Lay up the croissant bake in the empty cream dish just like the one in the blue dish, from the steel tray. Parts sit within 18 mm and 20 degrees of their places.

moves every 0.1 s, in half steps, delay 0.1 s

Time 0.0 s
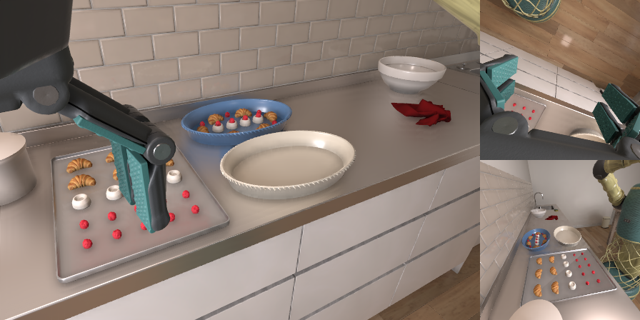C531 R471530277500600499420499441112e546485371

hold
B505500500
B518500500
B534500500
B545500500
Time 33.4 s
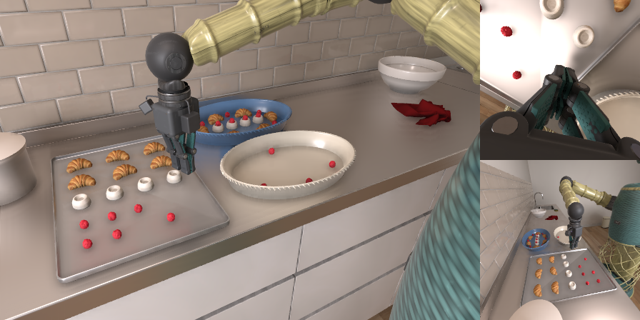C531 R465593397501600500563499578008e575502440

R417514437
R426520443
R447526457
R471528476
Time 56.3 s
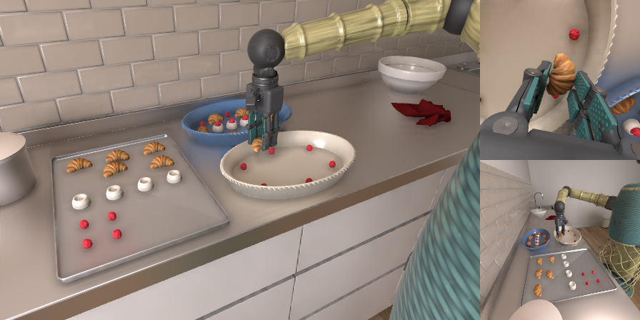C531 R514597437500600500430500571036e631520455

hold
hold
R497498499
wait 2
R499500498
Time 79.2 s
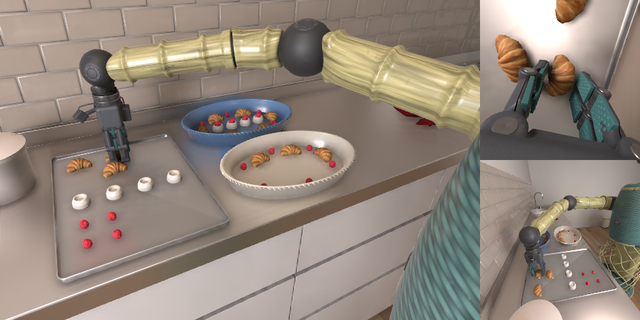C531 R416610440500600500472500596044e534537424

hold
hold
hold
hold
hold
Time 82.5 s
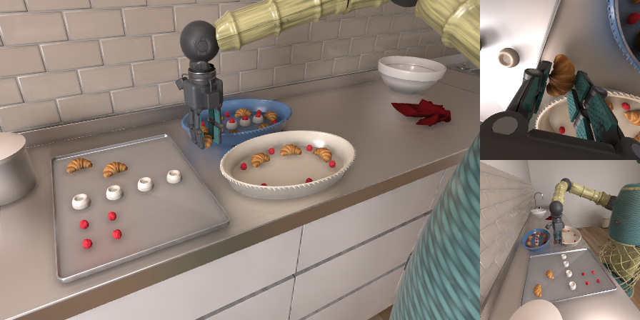C531 R479592430500600500585500553036e592504447

R568498490499536498500
R568498490499538498500
R568498488500538500500
R568500488500538500500
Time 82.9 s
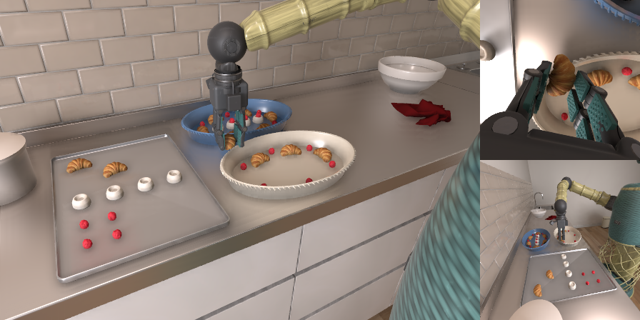C531 R494592428500600500596500528036e606501448

R570500487499538498500
R568500488499538498500
R568498488500538500500
R570498487500536500500e564494495
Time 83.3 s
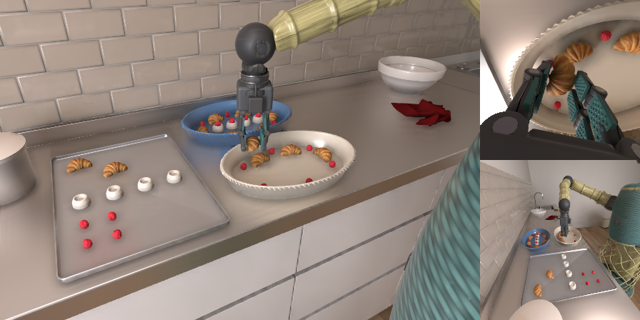C531 R509592425500600500600500499036e619497448

R570498487499536498500e564498495
R568500488499538498500
R568502488499538498500
R568500488500538500500
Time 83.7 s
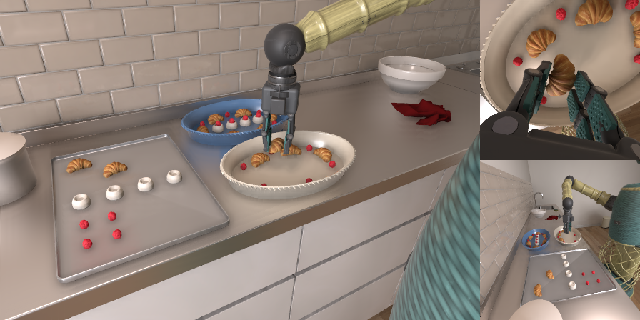C531 R524592423500600500596500471036e634496446

R570502487500538500500
R568504488499536498500
R568508488499536498500
R565510486499538498500
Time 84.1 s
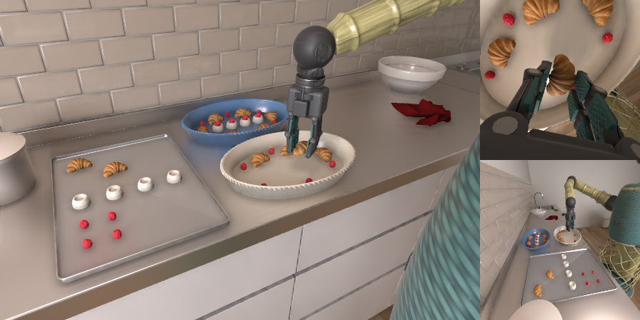C531 R539593421500600500584500446036e649496444

R554516490500534500500e552516491
R538520493502526499500e535518497
R520514495499514498500e516510499
R506504498499504498500
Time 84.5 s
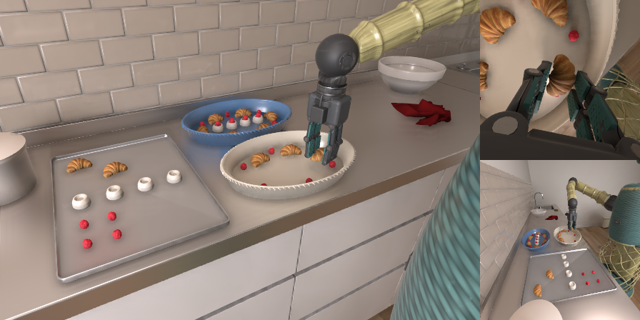C531 R549597419499600500570500429036e660499442

hold
hold
R498526501
R498550501
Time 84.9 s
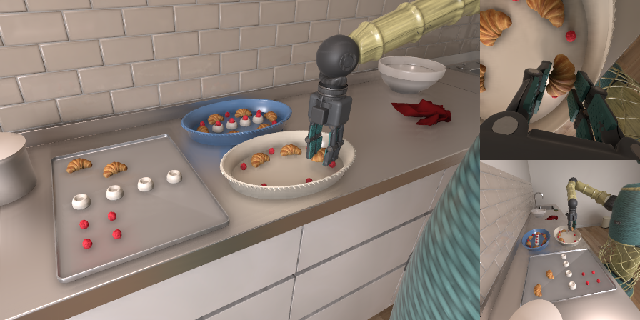C531 R550597419500600500570500428036e661499442

R499556498
R499546498
R499528498
R499510498500500500504
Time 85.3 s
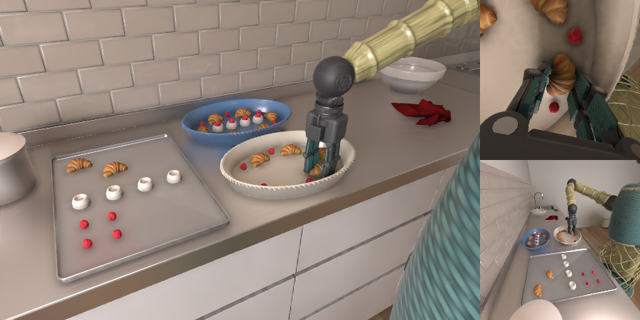C531 R550608419500600499570499428036e657502444

hold
R500496500
R500474500
R496450499e513486489
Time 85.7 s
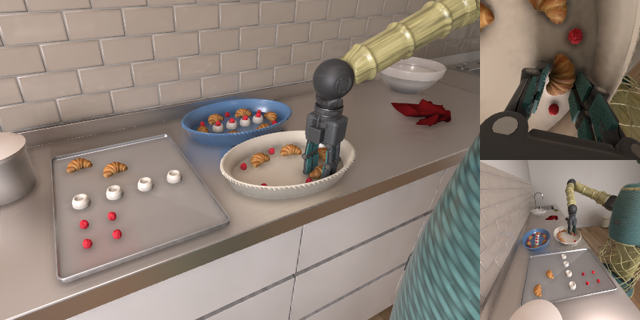C531 R550608419500600499570499428040e656502445

R476432498e495474491
R451430500500500500460e466462494
R420448502e427458502
R399474501500502500500e395466508
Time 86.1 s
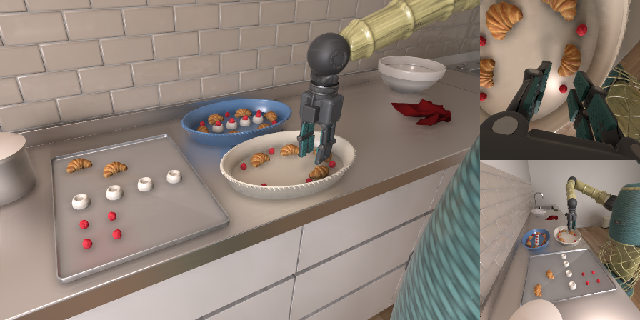C531 R543594419500600500570500428026e655497443

R389490502e381476511
R389496502e384484508
R389498502e386492505
R389500502501502502500e389498502
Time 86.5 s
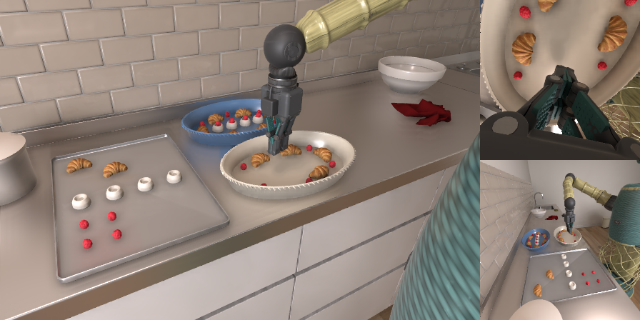C531 R519592419501600499569499428000e631491444

R389502502e392502499
R389502502e392504494
R389500502501502502500e396508491
R389500502e399512488
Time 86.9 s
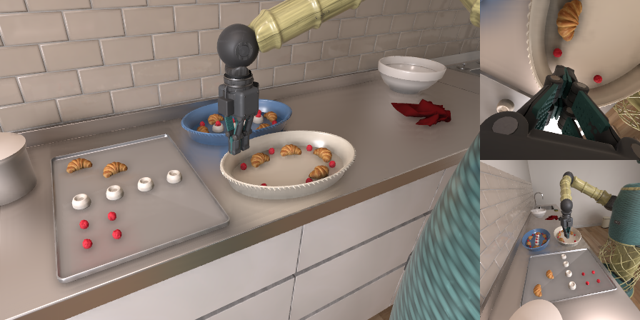C531 R495592419501600499568499427000e607490444

R389502502e398516486
R391502501503502501526e401518483
R389502502e402520478
R389502502
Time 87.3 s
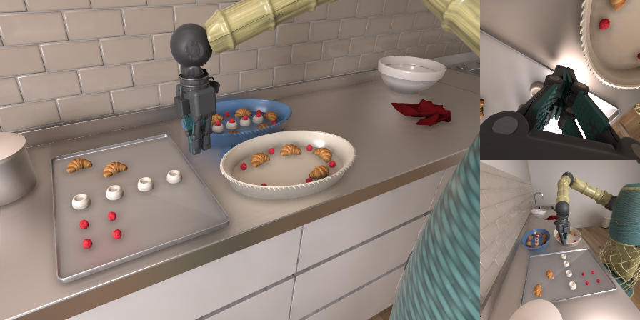C531 R471592419501600500567499426004e585493440

R389500504
R389502504501502502500
R387504503
R389508502501502502518
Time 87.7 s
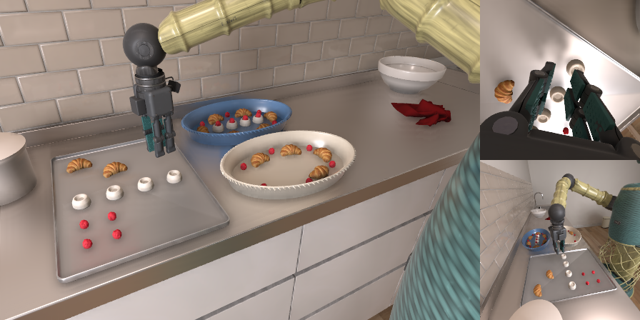C531 R448592419501600499567499425026e564499434

R393514502
R402522504
R430530505
R459532503
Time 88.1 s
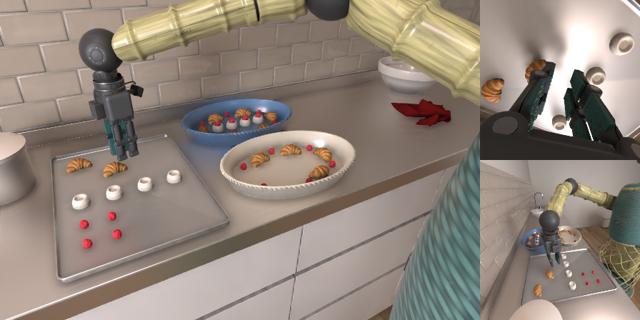C531 R426595419501600499566499425026e544508425

R484522503
hold
hold
hold
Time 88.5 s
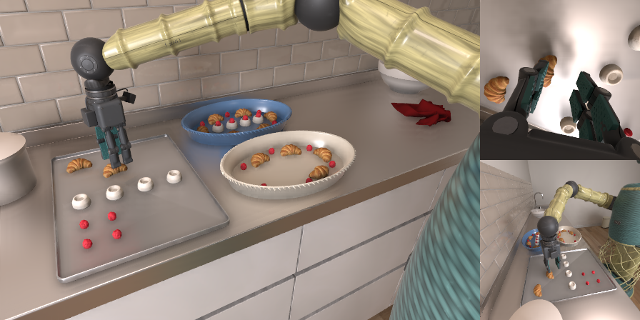C531 R422599419500600499566500425044e539513422

hold
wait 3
R484500508
R468500513
R465500514
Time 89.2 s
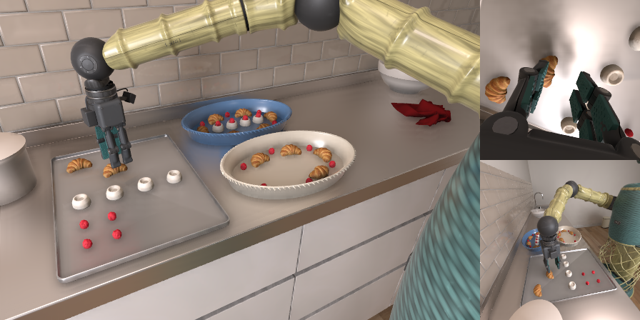C531 R421599420500600500566500425044e538513422

R470500512
R484498508502502499500
hold
hold
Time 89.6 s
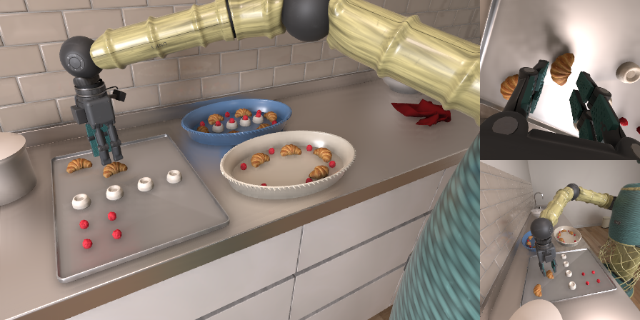C531 R415599422500600500566499425044e533517418

hold
hold
R500522500500496500500
R500544500
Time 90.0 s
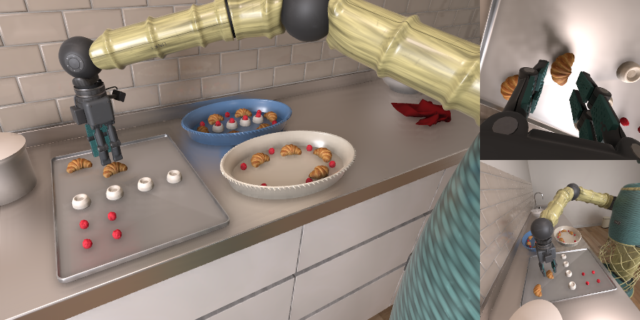C531 R415599422500600500566500425044e533517418

R498550501
R499538503
R502522499
R501510497
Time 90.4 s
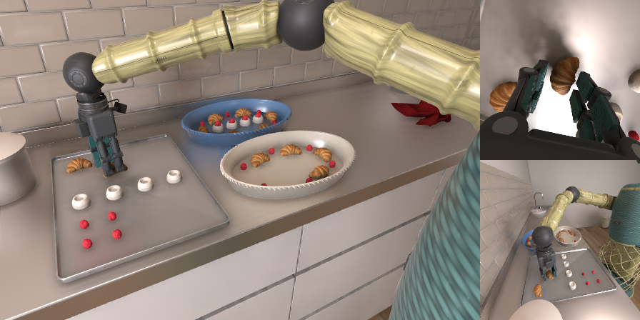C531 R415608423501600500567500426044e532522419

hold
R500500500500498500500
R500498500500498500492
hold
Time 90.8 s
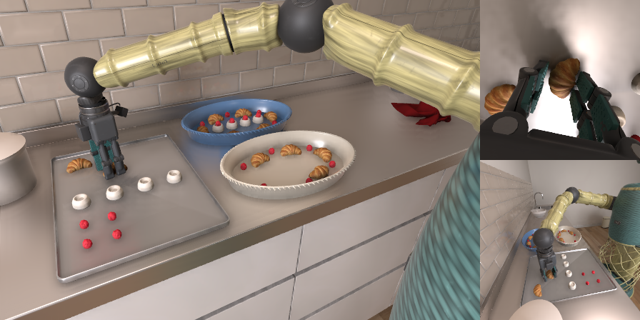C531 R415610422500600500567500426044e532523419

hold
hold
R500500500
hold
hold
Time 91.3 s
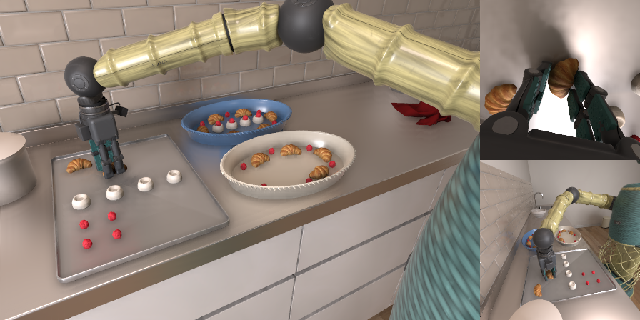C531 R415610423500600500568500426036e532523419

hold
R500498500
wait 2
R500496500
R500492500
R500472500
R504452499500498500500
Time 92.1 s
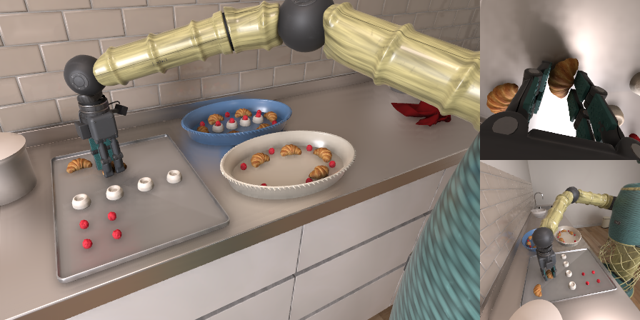C531 R415608423500600500568500426036e532522419

R524436496500486500500
R550434492500470500500
R573448490498464501500
R585468490498462501500
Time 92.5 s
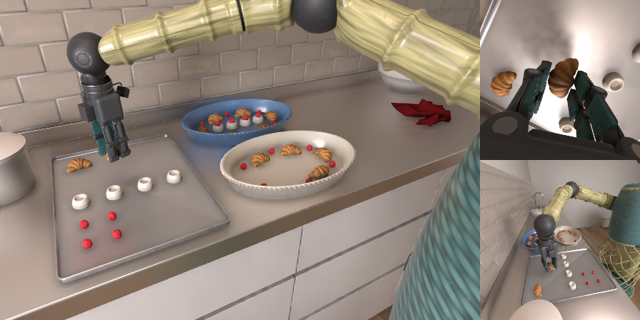C531 R422595422500600500577500437036e538514422

R592484490499462498500
R595492489499462498500
R595498487497462499500
R597500488497462499500
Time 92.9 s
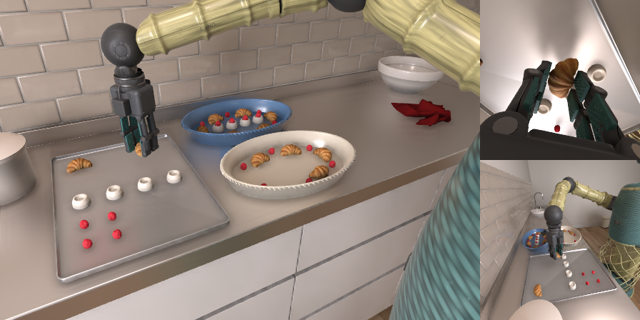C531 R441592419499600501592501460036e556505432

R597502488499462498500
R595500487499462498500e582494536
R595500487499462496500e581500534
R595502489499462498500
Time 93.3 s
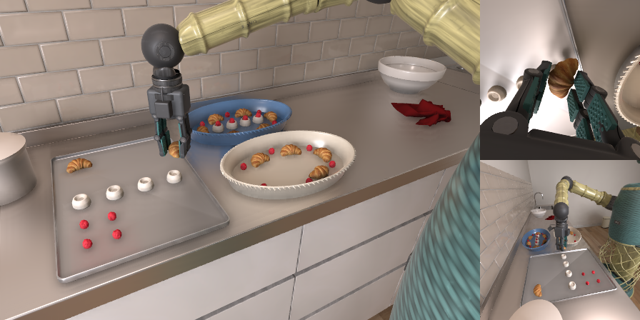C531 R462592417499600501599501488036e574502440

R595502489497462499500
R595500487497462499500
R593502487499464498500
R593506487499464498500
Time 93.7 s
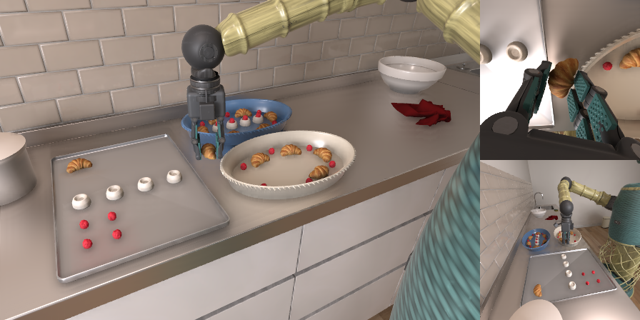C531 R482592415499600500599501516036e592501446

R593510487499462496500
R589514489499464498500
R566518490499472498500e560520514
R544520493499480498500e535520509
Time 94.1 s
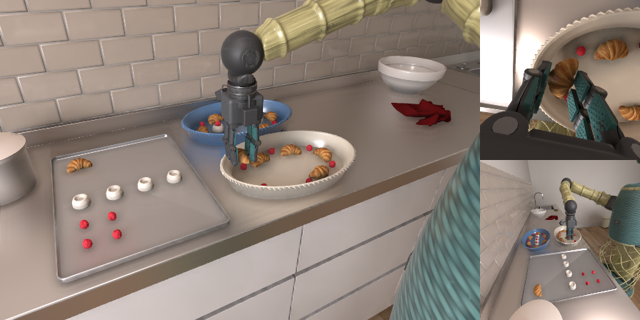C531 R502594413499600500591501541036e610502449

R520516497499488498500
hold
hold
hold
R499526498
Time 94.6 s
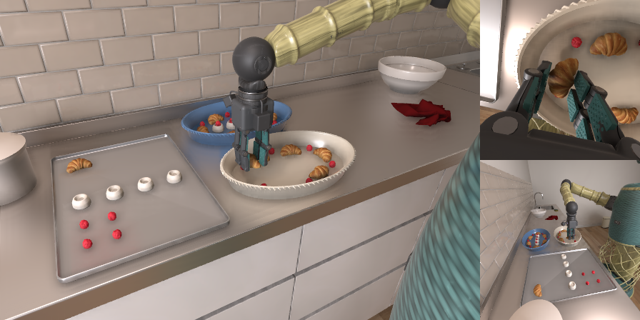C531 R506597412500600500588500548036e615505451

R499550498499502498500
R500558500
R498546501500500500500
R499528498
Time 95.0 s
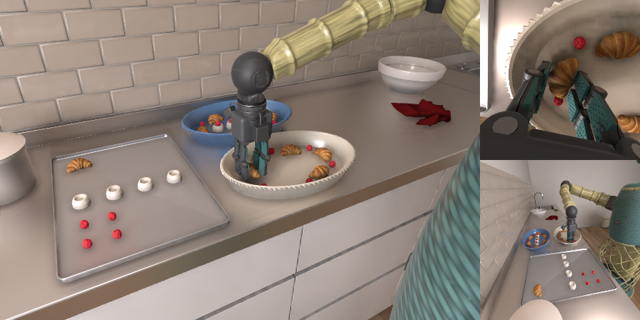C531 R506605412501600500588499547036e612508452

R502512499500500500504
hold
R500494500
R499474498
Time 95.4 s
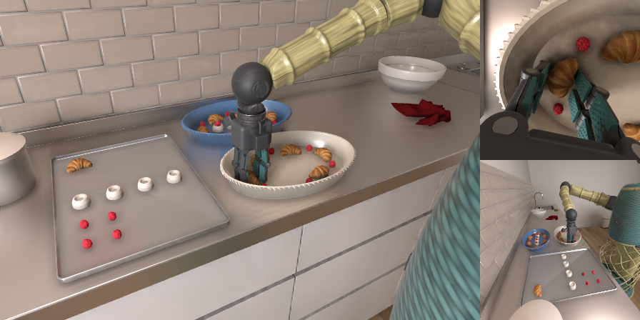C531 R506609412501600500588499547040e611510452

R496450499501502502500
R478432503501510502500e499472490
R454430507500520500460e472470486
R422450512499530498500e438476485
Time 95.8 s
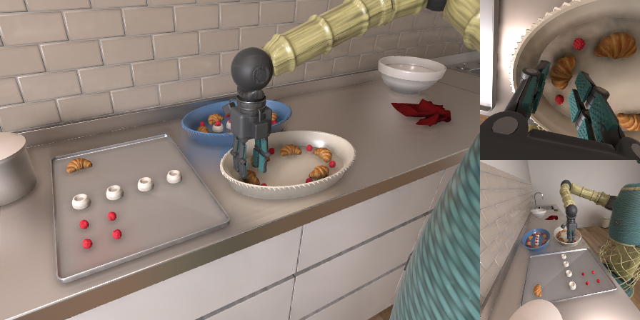C531 R504600412500600500590500544040e612506451

R401474513500534500500e414486483
R393490515502538499500e405494482
R394496517502538499500
R392500518501538502500
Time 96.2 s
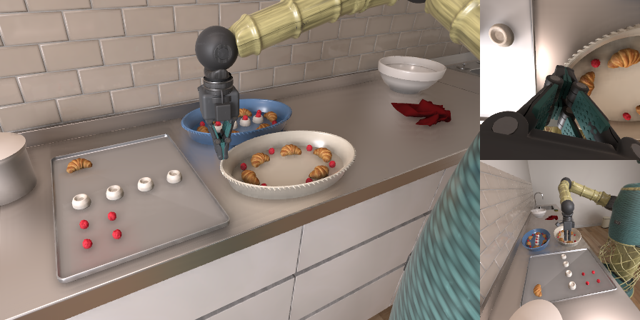C531 R485592415501600499598499521000e596502447

R391500516501538502500
R392500518503540501500
R391502516503540501500
R393502515503538501500
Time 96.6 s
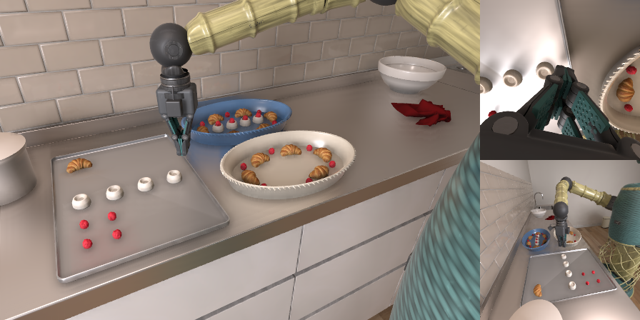C531 R462592419501600499600499492000e575503441

R394502517501538502526
R392500518501538502500
R392502518503538501500
R389502516503540503500
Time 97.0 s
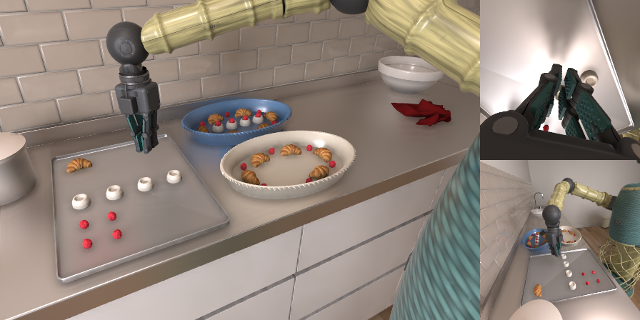C531 R439592422501600498594498465019e555507432

R391502516503540503500
R392504518503538501500
R394508517503538501518
R408514514503532501500
